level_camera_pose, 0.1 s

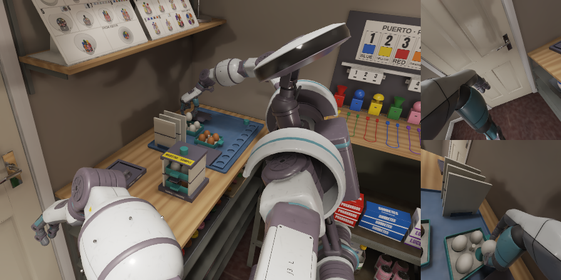R -85 837 1710, 1 100 0, -97 1 -24, 19, tips 22 31 153, 22 86 155, 9 56 79. L -304 627 533, -1 100 0, 96 1 -29, 119, tips 22 14 152, 30 -130 154, 6 -130 154. Base. Camera 931, 3 51 86, 100 -5 0
R479709677501600500403501476019t500500500i500500500m500500500 L424657383499600500596501471119t500500500i500500500m500500500 B500500500

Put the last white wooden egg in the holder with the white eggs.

R479715677501600500403501476004t501510498i501491498
